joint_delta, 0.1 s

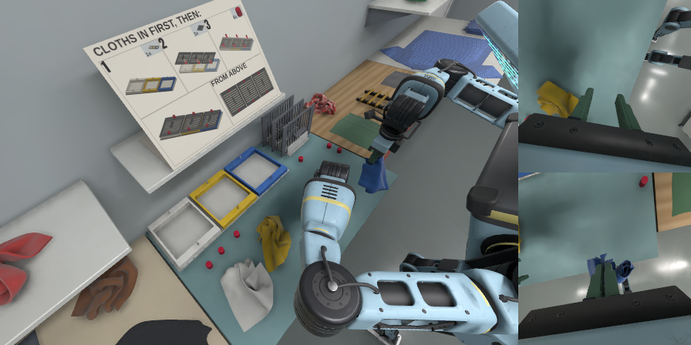R joints 121 18 -82 111 92 -97 92, 419 -24 218, 13 0 -99, 0 -100 1, 4. L joints 125 50 -103 118 94 -83 -23, 438 220 132, -1 0 -100, -100 0 1, 40. Torso joints 428. Base. Camera 280 601 821, 50 -41 -76, -71 -69 -9

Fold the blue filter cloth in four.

R502499505498509496485498 B500500500
